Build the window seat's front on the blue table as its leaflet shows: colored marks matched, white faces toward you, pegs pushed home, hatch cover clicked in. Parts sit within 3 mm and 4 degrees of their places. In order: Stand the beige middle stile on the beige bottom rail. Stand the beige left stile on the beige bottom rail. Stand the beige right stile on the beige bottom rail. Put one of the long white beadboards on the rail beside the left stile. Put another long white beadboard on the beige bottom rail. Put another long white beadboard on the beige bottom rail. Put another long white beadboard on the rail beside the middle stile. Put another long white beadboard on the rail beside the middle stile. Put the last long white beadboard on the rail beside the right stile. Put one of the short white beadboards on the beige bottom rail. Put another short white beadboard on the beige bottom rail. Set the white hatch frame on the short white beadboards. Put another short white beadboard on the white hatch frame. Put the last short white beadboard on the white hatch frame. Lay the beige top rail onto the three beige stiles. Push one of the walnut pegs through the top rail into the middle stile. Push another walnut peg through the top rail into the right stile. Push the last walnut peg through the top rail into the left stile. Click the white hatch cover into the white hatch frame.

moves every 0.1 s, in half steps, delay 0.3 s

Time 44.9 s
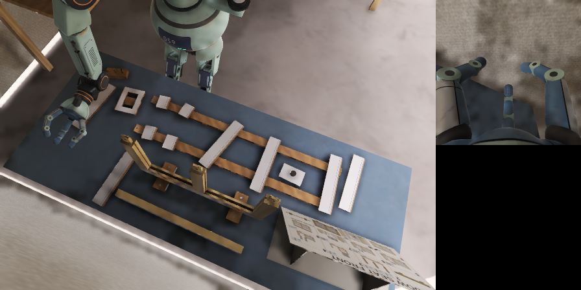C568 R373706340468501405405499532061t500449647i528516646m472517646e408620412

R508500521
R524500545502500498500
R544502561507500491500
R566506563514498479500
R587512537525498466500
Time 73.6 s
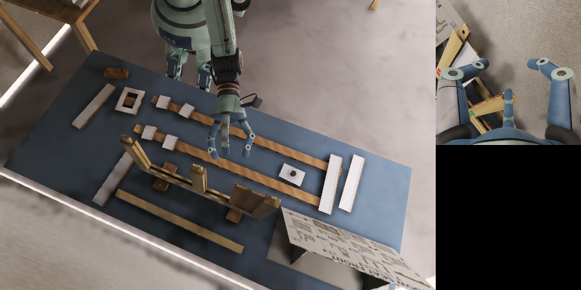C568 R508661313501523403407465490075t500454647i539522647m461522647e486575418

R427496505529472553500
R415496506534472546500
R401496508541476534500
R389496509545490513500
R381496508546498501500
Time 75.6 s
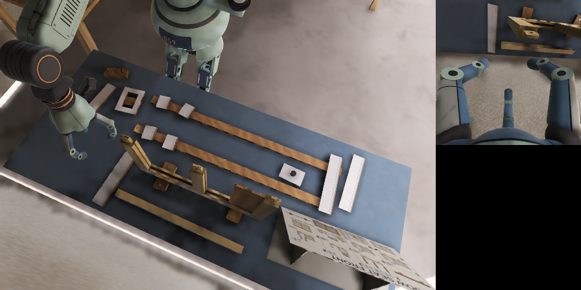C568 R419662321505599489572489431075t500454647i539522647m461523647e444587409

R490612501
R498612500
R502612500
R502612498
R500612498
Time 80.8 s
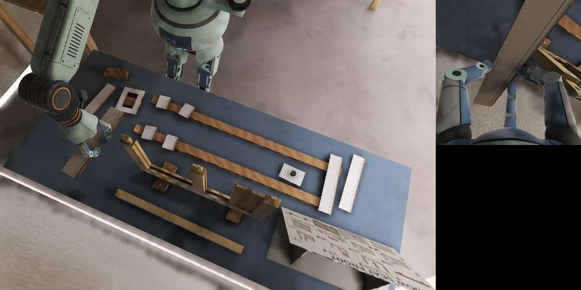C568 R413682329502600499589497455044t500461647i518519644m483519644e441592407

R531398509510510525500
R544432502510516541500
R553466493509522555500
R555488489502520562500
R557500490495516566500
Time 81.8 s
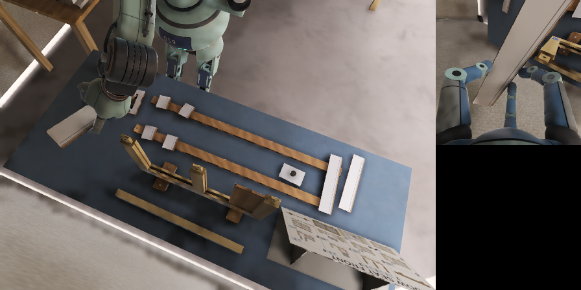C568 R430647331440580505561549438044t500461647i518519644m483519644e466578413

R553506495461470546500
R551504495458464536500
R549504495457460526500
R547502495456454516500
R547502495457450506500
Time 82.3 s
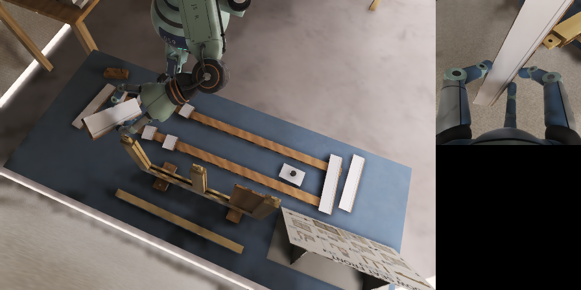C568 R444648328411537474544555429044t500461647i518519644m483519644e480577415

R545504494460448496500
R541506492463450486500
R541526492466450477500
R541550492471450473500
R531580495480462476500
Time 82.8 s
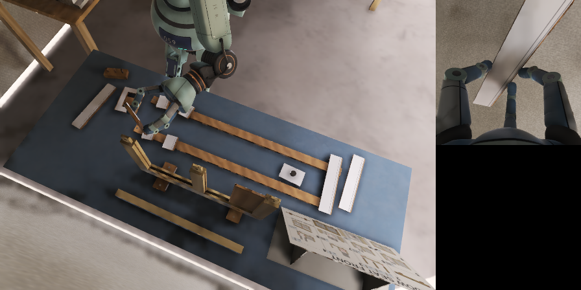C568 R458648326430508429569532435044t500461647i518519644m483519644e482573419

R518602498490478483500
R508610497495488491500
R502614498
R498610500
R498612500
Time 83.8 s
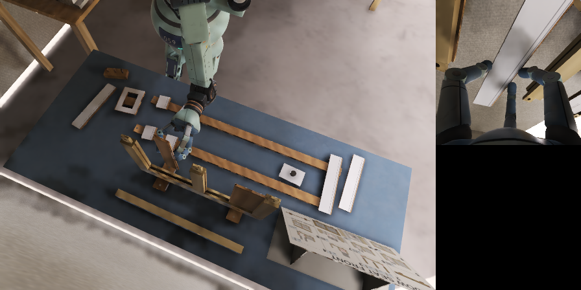C568 R469694323464500407593500464044t500461647i518519644m483519644e484608395

hold
R500500500
hold
hold
R498506500500494500500
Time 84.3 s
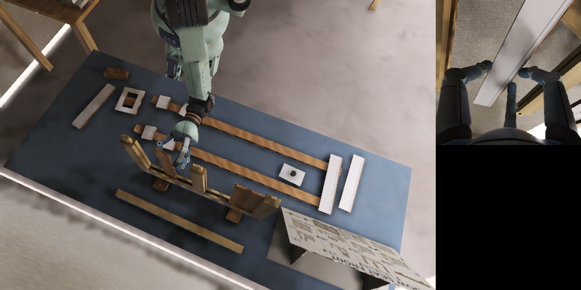C568 R467704319464500407593500464044t500461647i518519644m483519644e482618391

R498514500500488500500
R498518500502490500500
R500520502
hold
R500504500
hold
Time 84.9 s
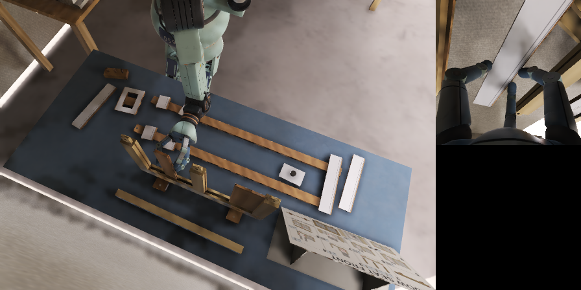C568 R467707319469501405595500469044t500461647i518519644m483519644e480620390

hold
Rt500494500i504502500m496502500
Rt500488500i505503500
Rt500487501m496502499
Rt500488500i506503501m494502500
Rt500498500i510501502m490501502
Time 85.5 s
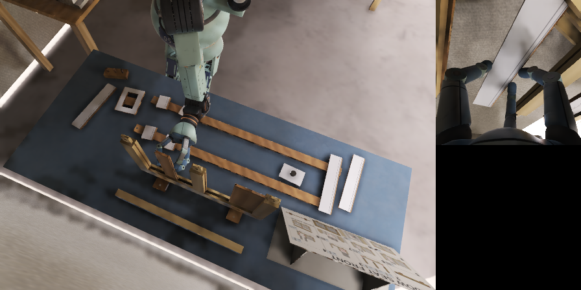C568 R467708319470501405595501470045t500460647i518519644m483519644e480621390

Rt500503499i511500502m489500502
Ri511500502m490501502
Ri510502501m490502501
Ri508503500m491503501
Rt500501500i507503500m491503501
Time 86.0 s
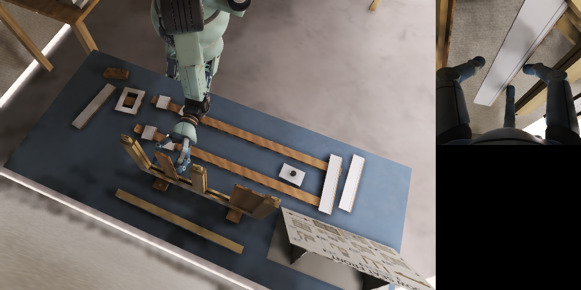C568 R467708319470501405595501470066t500448647i529521646m472520645e480621390

hold
hold
hold
R506500517
R514498538
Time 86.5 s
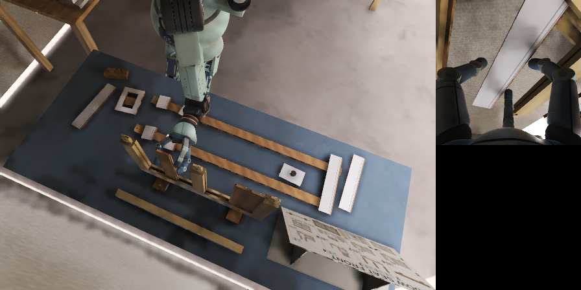C568 R467708319470501405595501470080t500451646i541524646m459524647e480621390

R520494560
R525488573
R527470571
R527454567
R521458550
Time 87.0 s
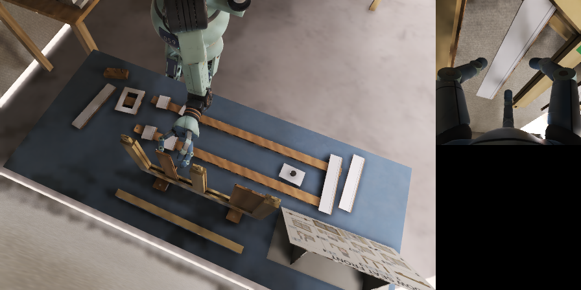C568 R469708327470502405595501470081t500451646i542524647m458524647e483620391

R515472532
R507486515
hold
hold
hold
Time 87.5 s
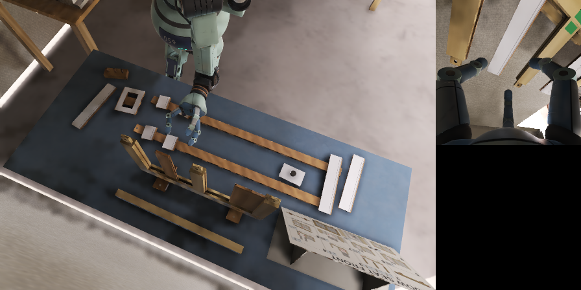C568 R475699343470502405595501470081t500451646i542524647m458524647e490611395

hold
hold
B500503500
B501507500
B502511500
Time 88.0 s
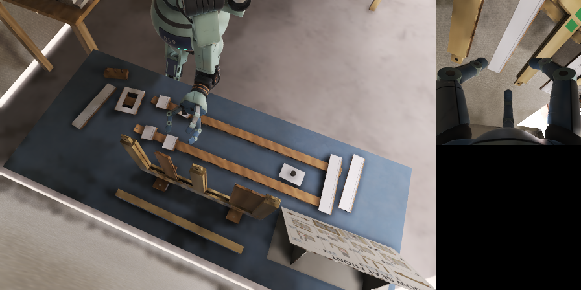C568 R476698343470501405595501470081t500451646i542524647m458524647e491611395

B503515500
B504519500
B504523500
B504526500
B505529500
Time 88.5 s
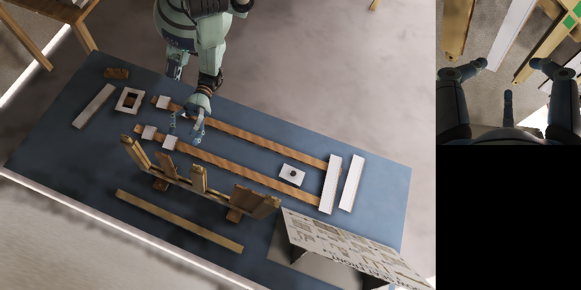C568 R479698341470501405595501470081t500451646i542524647m458524647e495611393

B505531500
B506534500
B506535500
B506536500
B506537499
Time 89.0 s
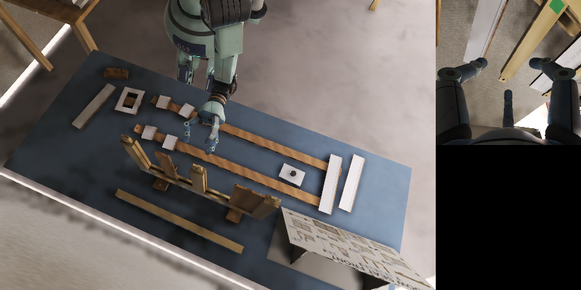C568 R492698333470501405595501470081t500451646i542524647m458524647e507611385

B507537499
B507537500
B506537500
B506535500
B506533500
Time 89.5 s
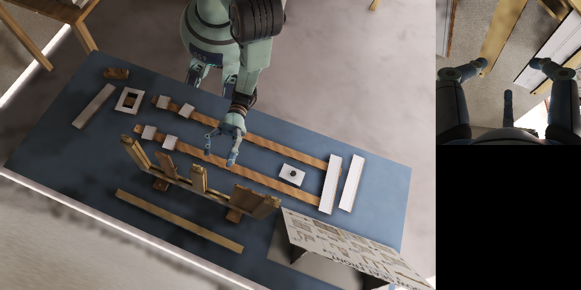C568 R509698322470501405595501470081t500451646i542524647m458524647e525611374

B505532500
B505529500
B505527500
B504524500
B503520500
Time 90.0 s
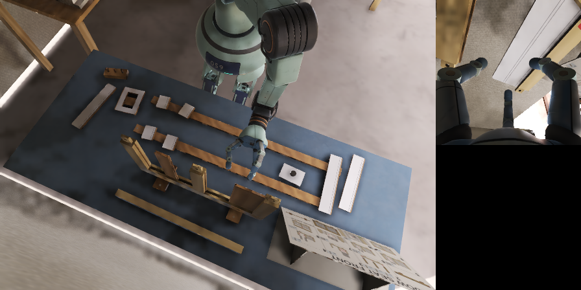C568 R526698312470501405595501470081t500451646i542524647m458524647e541611364

B503516500
B502512500
B501507500
B501504500
hold
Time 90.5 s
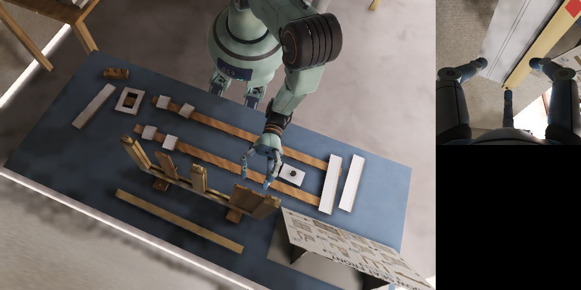C568 R536698305470501405595501470081t500451646i542524647m458524647e552611357

hold
hold
hold
hold
R500476500t500508500i493496500m507496500
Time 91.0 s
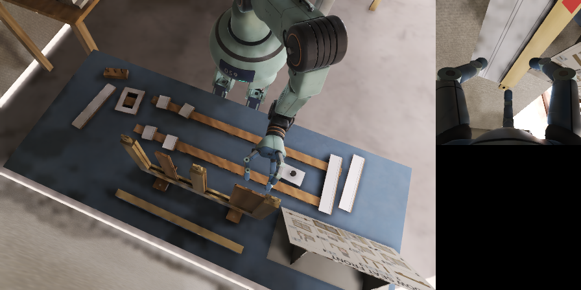C568 R538698304470501405595501470081t500451646i542524647m458524647e553611356

R498452502502502502500t500512500i490494500m511494500
R485438509507514511500t500512500i490494500
R470436515512528517500t500512500i490494500m511494500
R458452520518542522500t500512500i490494500m511494500
R449474525522552522500t500512500i490494500m511494500
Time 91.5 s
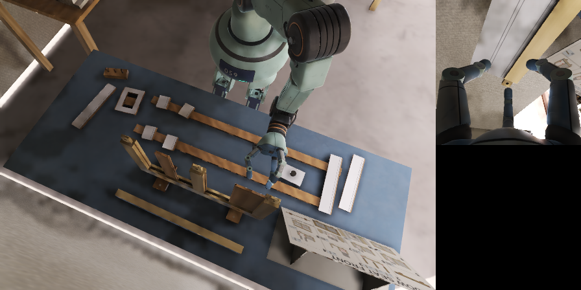C568 R537691304468502405595503468065t500460647i535521647m465520647e553605358

R445482525522558516500t500504499i495497498m505497498
R443482524521560506500t500514495i482489492m518489492
R445482525522562496500t500505499i494497498m506496498
R447482525521562486500t500515494i483490492m517490492
R447484523516560478500t500495503i506504504m494504504
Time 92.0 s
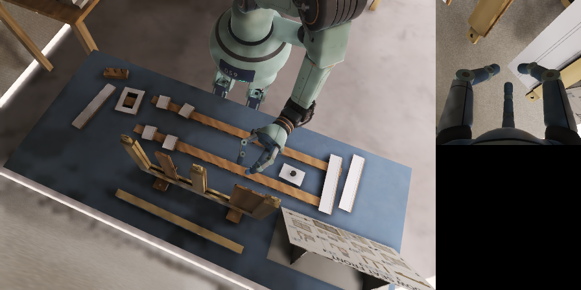C568 R523681311430508429570527434036t500474646i523513646m478513646e556591367

R448482521513558471500i507504504
R448482519512554463500
R450482517508550459500m495503502
R450482519504548456500
R450482519501546454500
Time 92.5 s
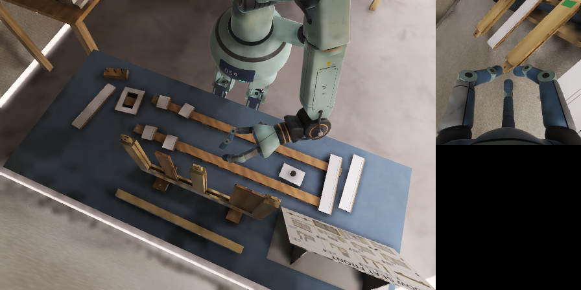C568 R508677318408532478532531411026t500478646i518510645m483510645e549582372

R448482519497542451500
R444480520493540449500
R443482522489538449500
R443482524485538450500
R441480526481536450500
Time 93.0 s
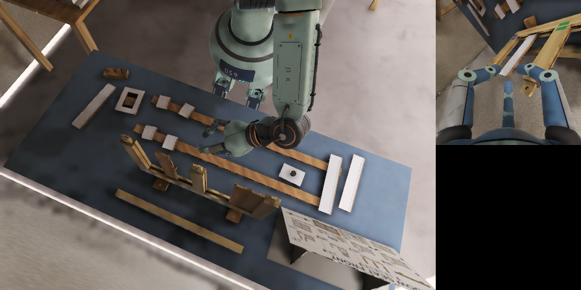C568 R494674325430570516504525403031t500476647i521512646m480512646e534573379

R441482526477534451500
R439484526472534455500
R436484518470532459500
R433484483471528469500
R433490449478520480500
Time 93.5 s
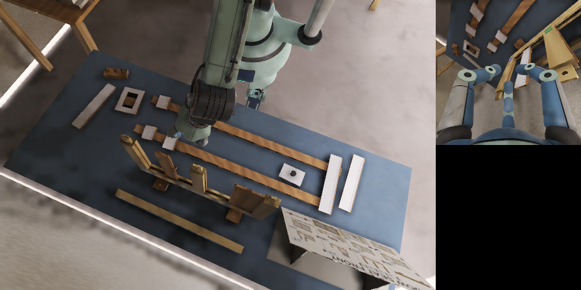C568 R479669332476596517479512403031t500476647i521512646m480512646e517565391

R449506431489510489500
R465518430
R482528458
R495530487498500502500
R502520500
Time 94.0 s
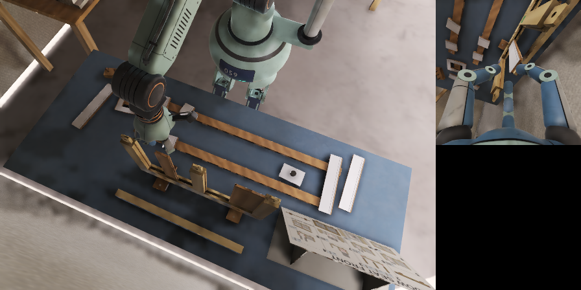C568 R464668321500600501462501408031t500476647i521512646m480512646e504568391

hold
hold
hold
R500522498502500500500
R500544496
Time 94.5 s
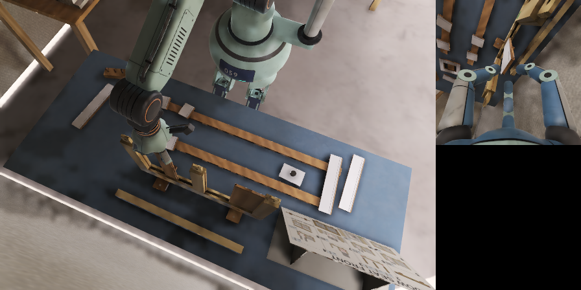C568 R463673318500600500462500408031t500476647i521512646m480512646e502573386

R500546496
R500538498500502500500
R500522500
hold
hold
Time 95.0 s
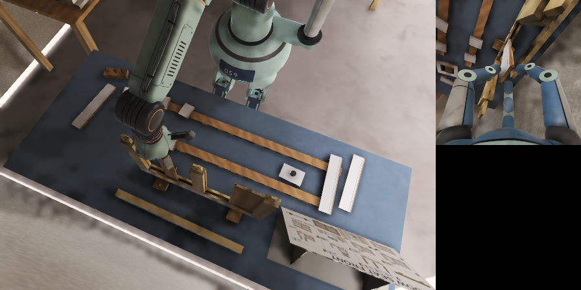C568 R463681317500600501462501408031t500476647i521512646m480512646e501576383

hold
Rt500505500i496498500m504498500
hold
Rt500505500i496498500m504498500
Rt500505500i496498500m504498500
Rt500505500i496498500m504498500
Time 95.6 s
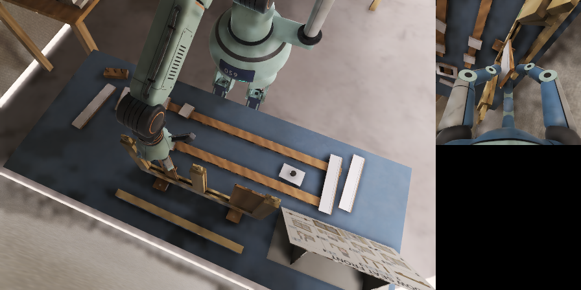C568 R463683317500600501461501408028t500479647i519511646m481511646e500577382

Rt500505500i496497500m504497500
Rt500505500i496497500m504497500
Rt500501500i496497500m504497500
Rt500503498i497498498m503498498
Rt500508496i492495495m508494495
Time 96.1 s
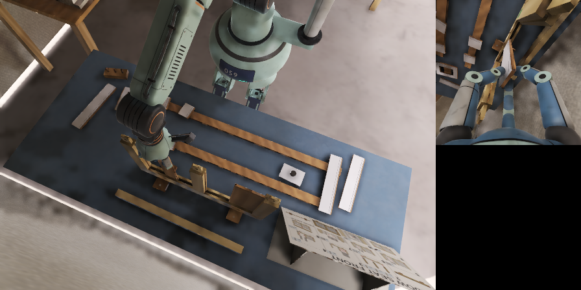C568 R463683317500600501461501408015t500485647i514508647m487508647e500577382

Rt500514492i487492491m513491491
Rt500514493i487491491m514491491
Rt500514493i491491494m511491493
Rt500514493i493491495m508491494
Rm507490494
hold
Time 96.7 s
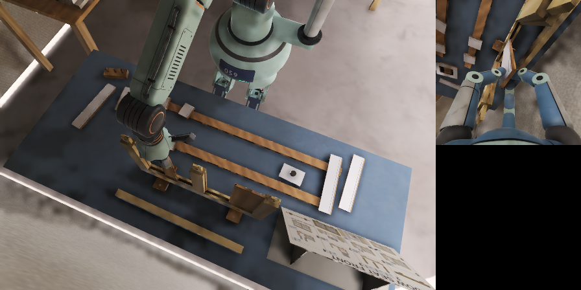C568 R463683317500600501461501408006t500487646i506507643m493507644e500577382

hold
R500472500
R502442502i494490495m507490494
R505418511
R510406523
R516406540t500514493i491492494m510492493
R525412553
R533412556
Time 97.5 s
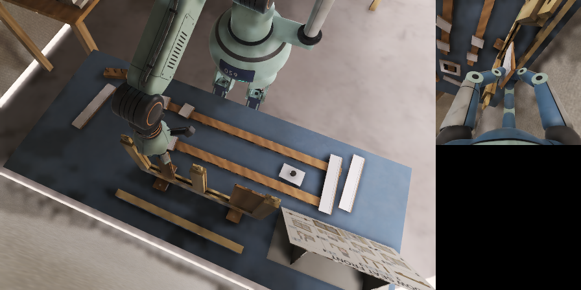C568 R463672318500600501461501408005t500487647i506506644m494506644e502573386

R542410546502500498500
R558408526504500496500
R572410503506498497500
R584412482506498497500
R592418465506500497500
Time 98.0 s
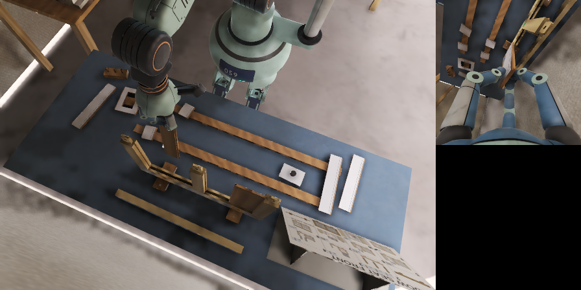C568 R471647331499600500461500408005t500487647i506507644m494507644e512559403

R595420457506500497500
R593422457506500497500
R595422457
R589428455
R568450441
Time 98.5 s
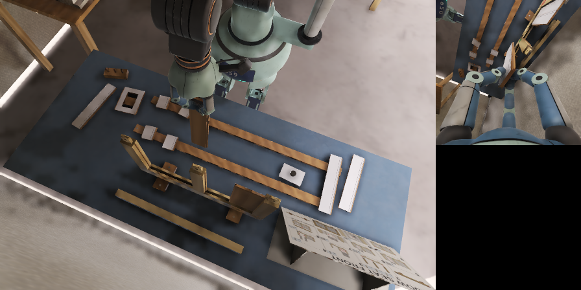C568 R493623326501600505461505408005t500487647i506507644m494507644e519557405

R542476422
R507510410
R481538414
R476552437
R483554466
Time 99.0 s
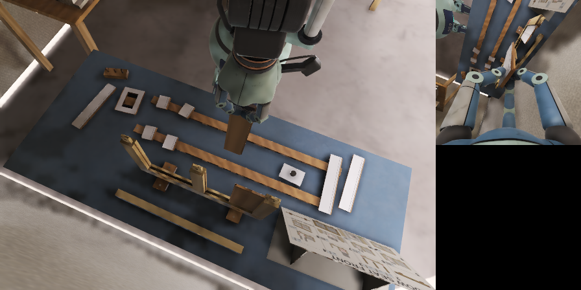C568 R513607311502600507461507408005t500487647i506507644m494507644e523564391

R493544487
R500532496
R500518498
hold
hold
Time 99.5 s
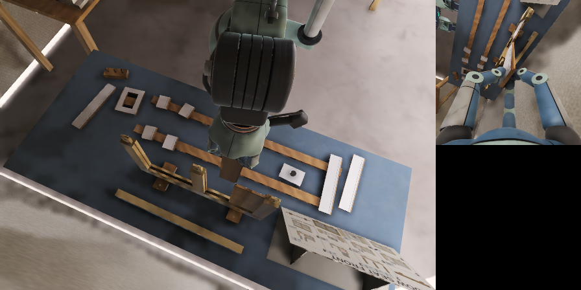C568 R509619297502600507461508408005t500487647i506507644m494507644e521576377

hold
R502504504
R503508508
hold
hold
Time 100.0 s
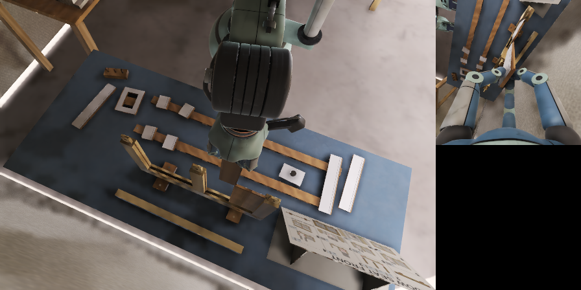C568 R509621297502600507461507408005t500487647i506507644m494507644e521575377

hold
R500500500
hold
R500502500
hold
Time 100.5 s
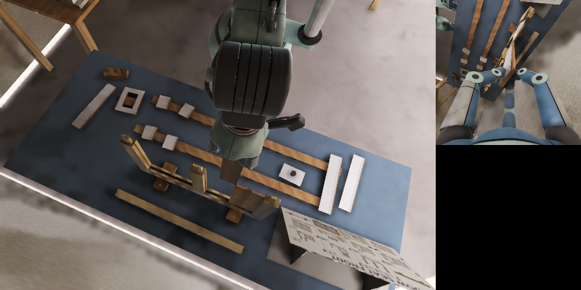C568 R510622298502600507461507408005t500487647i506507644m494507644e521574379

R498506498
R500508498
R500510500
R500510500
R500508500
R500508500
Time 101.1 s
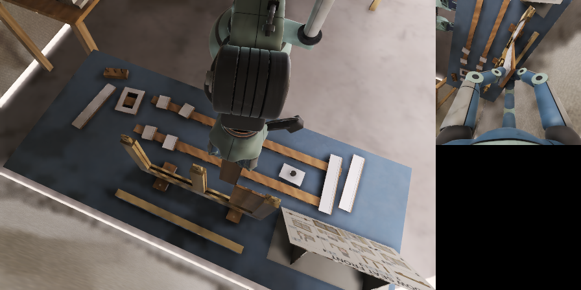C568 R510623298502600507461507408005t500487647i506507644m494507644e521574379

R500508500
R500508500
R500506500
hold
hold
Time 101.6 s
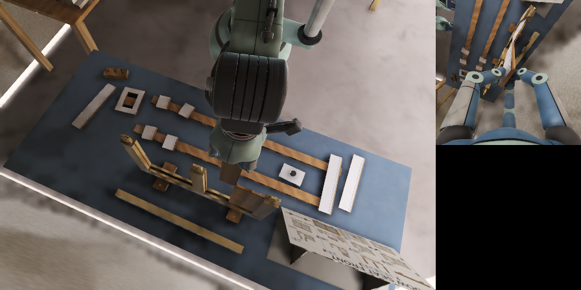C568 R510626298502600507461507408005t500487647i506507644m494507644e521573379

hold
R500524500
R498552500
R498576500
R498590500500500498500
R498598500
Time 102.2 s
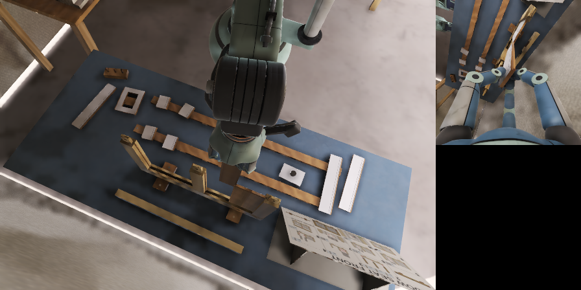C568 R510629298502600507461507408005t500487647i506507644m494507644e521573379

R498598500
R498596502
R498600502498502498500
R498596500
R498588500
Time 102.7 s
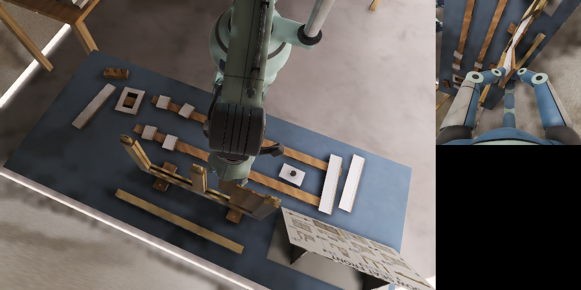C568 R509653298503600508462508408005t500487647i506507644m494507644e520575378

R500564500500500500500
R500546502
R500530502
R500522500
R500510500
